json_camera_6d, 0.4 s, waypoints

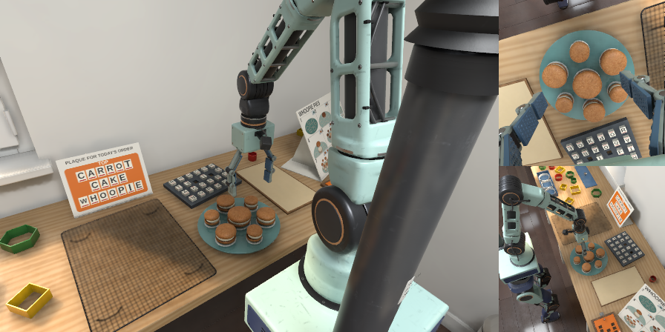R 4 50 820, -3 86 51, -81 28 -52, 110. Base. Camera 647, 3 -86 -50
{"arm": {"position": [0.004, 0.050, 0.820], "rotation": [0.584, 0.434, -0.686, -0.811, 0.276, -0.515], "gripper": 0.110}, "base": [0.000, 0.000, 0.000]}

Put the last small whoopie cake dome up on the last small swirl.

{"arm": {"position": [0.003, 0.049, 0.820], "rotation": [0.587, 0.432, -0.685, -0.809, 0.279, -0.517], "gripper": 0.110}, "base": [0.000, 0.000, 0.000]}
